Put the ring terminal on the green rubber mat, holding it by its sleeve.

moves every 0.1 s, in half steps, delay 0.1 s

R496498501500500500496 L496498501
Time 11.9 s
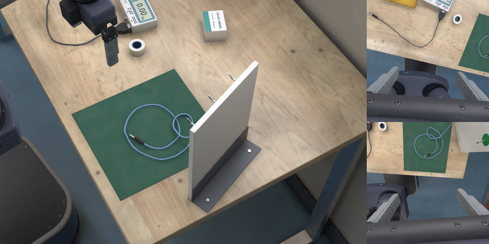C557 R459717435500600500563500422110e390691421 L420735520500600500563500422110e345693533

R501504504499502496500
R508510509500506490489
R517520513500510482500
R526528517501514475483
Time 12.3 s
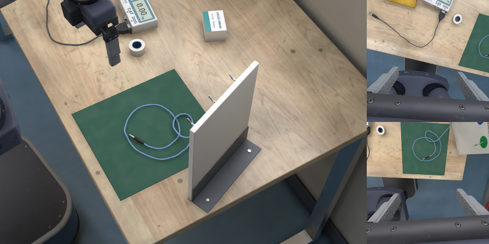C557 R462720436507600500560496420099e387691420 L420735520499600500563500422110e345693533

R533536522500518469500
R537538523499520467492
R537538523501520467500
R539538523501522465492
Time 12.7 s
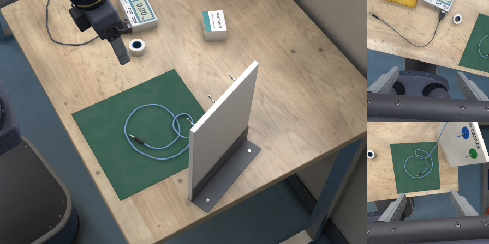C557 R470729441529596497545484412083e381691419 L420735520499600500563500422110e345693533

R539538523501522465500
R539538523501520465492
R541538522501520463500
R539536521499522465492
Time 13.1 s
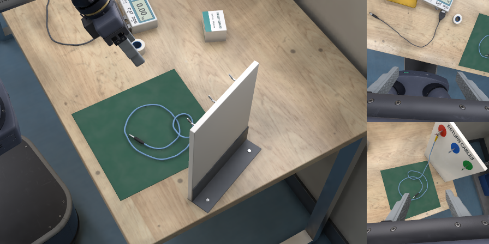C557 R480737446551586491526475407067e378691419 L420735520499600500563500422110e345693533

R540536518499522465500
R540536518501520465492
R540536516501520463500
R540534516501522465492
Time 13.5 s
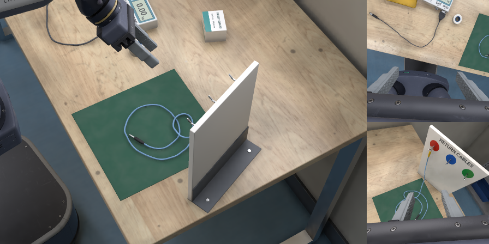C557 R489745449569570481504471404051e382691421 L420735520500600500563500422110e345693533

R542534516499520465500
R544534514499520465492
R543532510501520465500
R543530510501520465500
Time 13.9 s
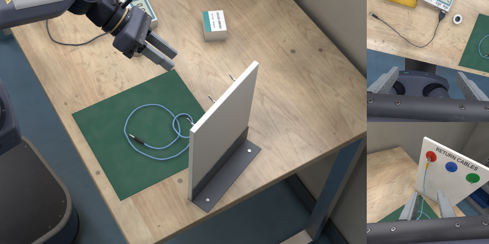C557 R498753452580552470482472406035e397692422 L420735520500600500563500422110e345693533

R544528507501522463500
R546528505501522463500
R547524499501520465500
R548522494501520465497
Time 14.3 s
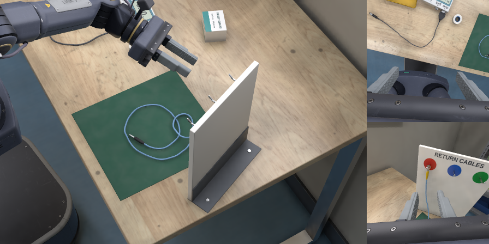C557 R509760453585531457461480410035e420700425 L420735520500600500563500422110e345693533

R547518488499520465497
R548516484499520465500
R547510478499520465500
R543504473499520467500
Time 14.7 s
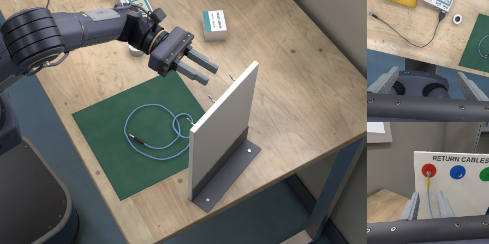C557 R520764449582510444445492417032e437710431 L420735520500600500563500422110e344693533

R534500477499514476500
R523498481500506488500e522524500
R512498487501502494500
R503496493
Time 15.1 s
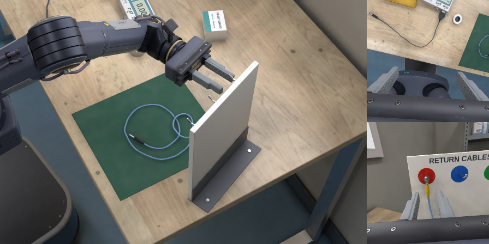C557 R526764445579500438438499421032e442716432 L420735520500600500563500422110e344693533

hold
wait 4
R494496501
hold
hold
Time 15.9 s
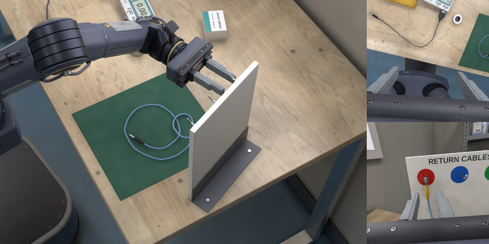C557 R526764445579500439439499421032e442716431 L420735520500600500563500422110e345693533

hold
R507496494498500500487
R516496489498500500486
R518498486
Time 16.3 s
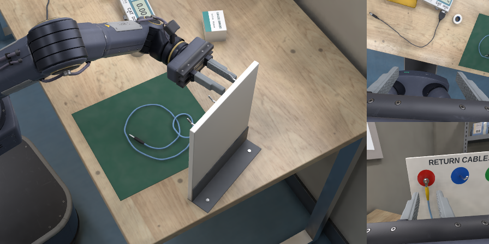C557 R528763444579500438438499421025e442716431 L420735520500600500563500422110e345693533

R512498489
R505498495
hold
hold
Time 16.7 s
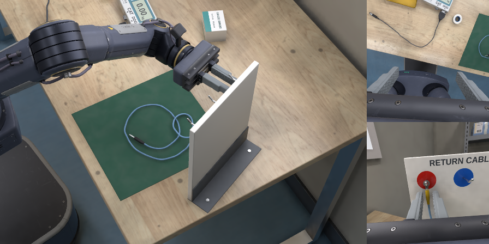C557 R530764442579500439439498421018e443716431 L420735520500600500563500422110e344693533

R498496500500500500482
hold
hold
R496498501
hold
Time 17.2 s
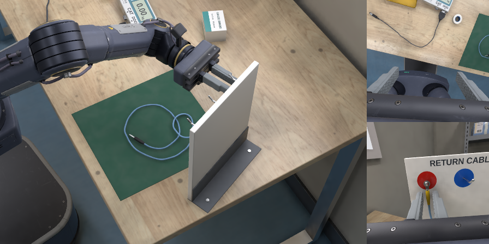C557 R530763442579500438438498421007e443716431 L420735520500600500563500422110e344693533

hold
hold
hold
R494496501503500505500
R493496504508500509500
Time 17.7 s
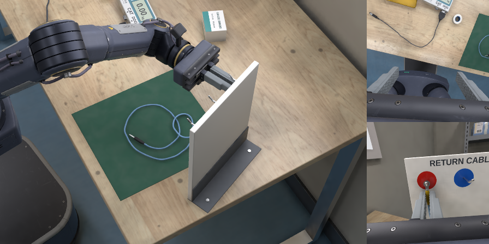C557 R530763443579501439439498421006e442716431 L420735520499600500563500422110e344693533

R489496506513502514500
R486496509517502521500
R484496509517500523500
R484496509519500523500
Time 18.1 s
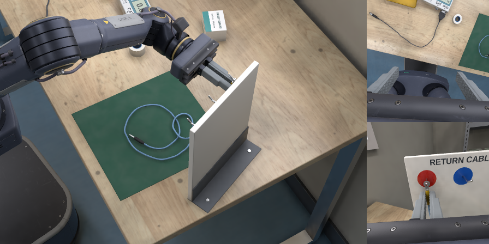C557 R528763444577519439438498421006e438712429 L420735520499600500563500422110e344693533

R486494509519500523500
R486490511517500523500
R484488511517500521500
R484488511516500519500
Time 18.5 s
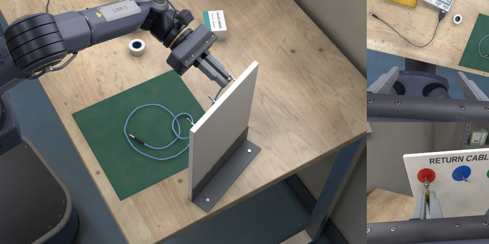C557 R525762446573537442438498421006e434709428 L420735520499600500563500422110e345693533

R484488509514500518500
R486488509511500514500
R484486509511500512500
R482486512511500512500
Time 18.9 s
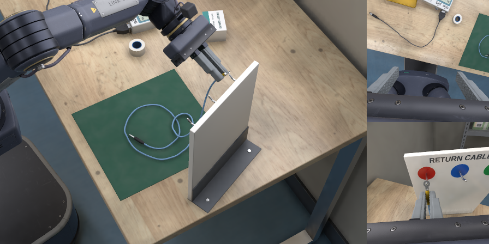C557 R522760449567552447439499421006e430706426 L420735520499600500563500422110e345693533

R482484512509500513500
R482484512509500513500
R487490509
hold
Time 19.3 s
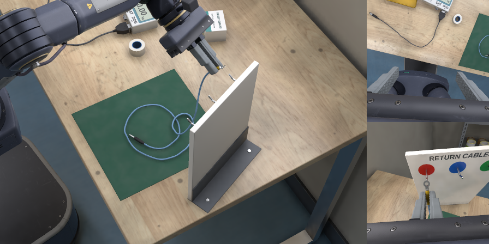C557 R519757451563560451439499421006e428705426 L420735520500600500563500422110e345693533

hold
hold
R490500502500498502500
R481504506501492506500
R469510510500484512500
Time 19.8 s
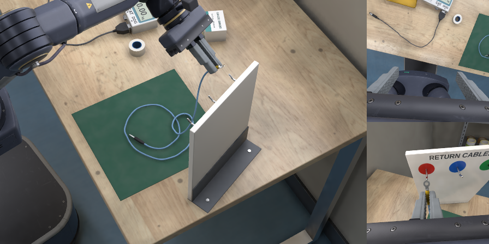C557 R518758451563561451440498420006e427704425 L420735520499600500563500422110e345693533

R460516512499478516500
R452526514500474520500e470486482
R449532512500474522500
R449536510501472524500
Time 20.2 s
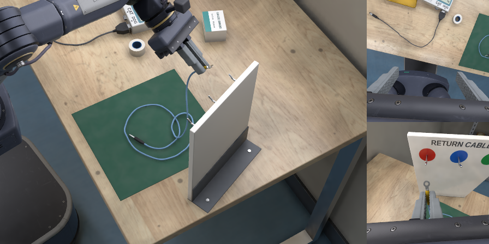C557 R510763454562569462455491411006e420701422 L420735520499600500563500422110e345693533

R451536510501472524500
R453540508501472524500
R454542505502472522500
R454544505502470522500
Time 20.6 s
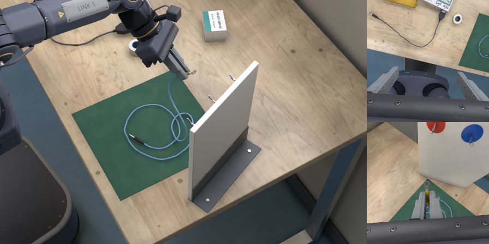C557 R500771456555579474476485404006e413698420 L420735520499600500563500422110e345693533

R458544504500472522500
R460548504501472524500
R462548502501470524500
R462550502500470522500
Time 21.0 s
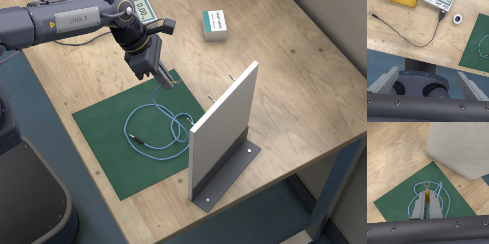C557 R492782457545588486500484401006e410697420 L420735520499600500563500422110e345693533

R464550503500472522500
R466552503501472524500
R470552502501472524500
R470554504500470522500e536526478
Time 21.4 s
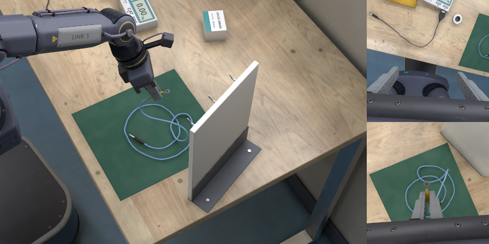C557 R485793457531595495524487404006e414699418 L420735520500600500563500422110e345693533

R473554506500470522500
R476556505500472522500
R481556506500472522500
R483556508499470523500
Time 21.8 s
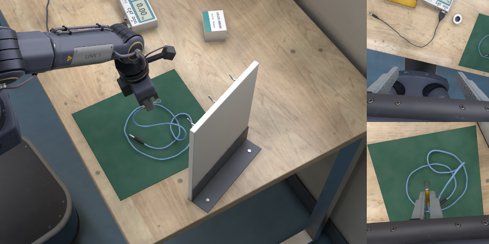C557 R480805458515599500546493411006e423706413 L420735520500600500563500422110e345693533

R487552507500474520500
R491546506501484514500
R497538505499492506500
R499526506
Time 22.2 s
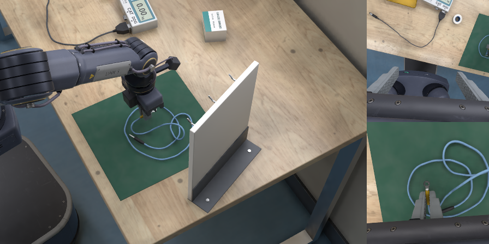C557 R478816459502600502559500420006e433714411 L420735520500600500563500422110e344692533

R499516504
R498508500
hold
R498498500
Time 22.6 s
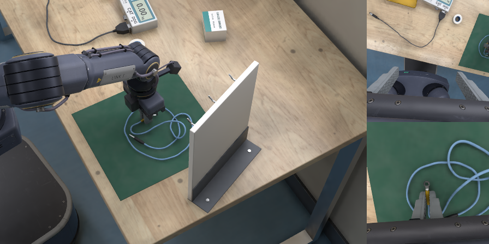C557 R478820460502600502560500420006e434716412 L420735520500600500563500422110e344692533

hold
R498498500500500500518
hold
hold
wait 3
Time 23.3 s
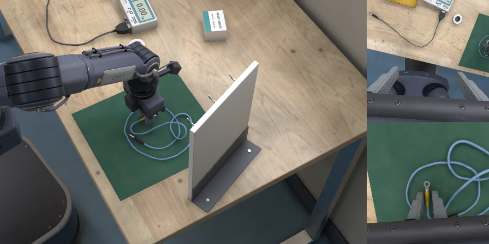C557 R478820460502600502560500420024e434716412 L420735520500600500563500422110e345693533

R498496500
R498484500
R498466500500500498512
R498438500e471476498
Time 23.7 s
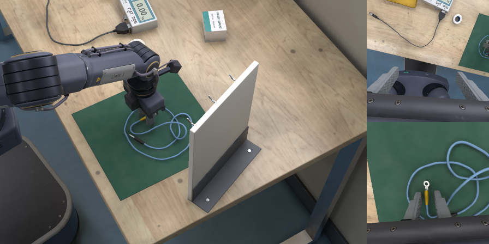C557 R479817460502600502560500420036e433714412 L420735520499600500563500422110e345693533

R498416500500500500514
R498406500
R496408501500500500505
R496428501
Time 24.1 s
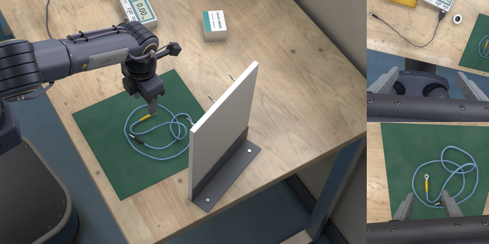C557 R479801460503600502560500420055e426708412 L420735520499600500563500422110e345693533

R498452500
R498480500
hold
hold
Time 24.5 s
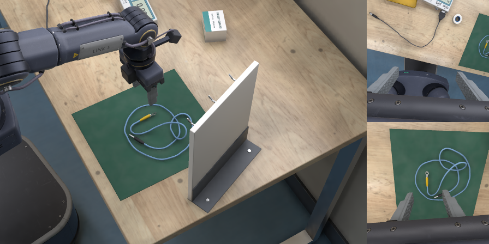C557 R479792460502600502560500420055e420704414 L420735520499600500563500422110e345693533

hold
hold
hold
hold
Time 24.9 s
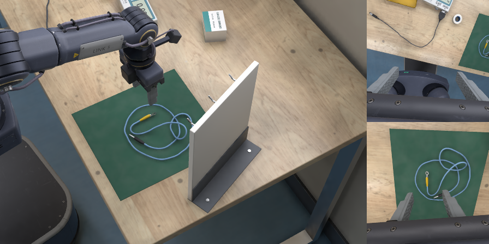C557 R479792460502600502560500420055e420704414 L420735520500600500563500422110e345693533

hold
hold
hold
hold
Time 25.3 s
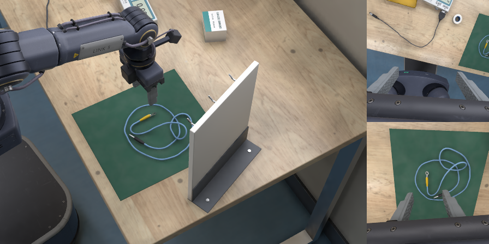C557 R479792460502600502560500420055e421704414 L420735520500600500563500422110e345693533

done
